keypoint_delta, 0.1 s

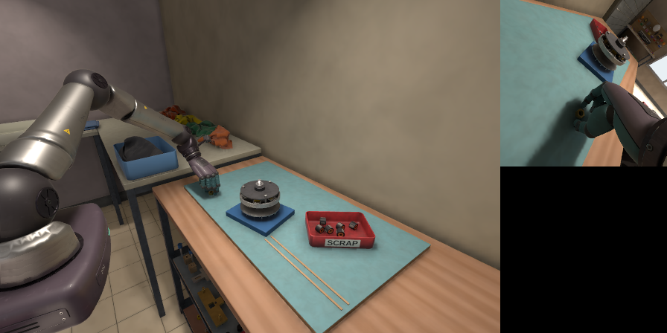R -167 474 852, 0 100 0, 79 0 -62, 17, tips 15 24 125, 15 69 125, 7 43 74, -10 40 66, -22 39 60. Base. Camera 502, -1 41 91, 100 3 0

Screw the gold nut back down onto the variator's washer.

R500500500507501494494501505t500506500i500495500m500501499r500500500l500500500 B500500500
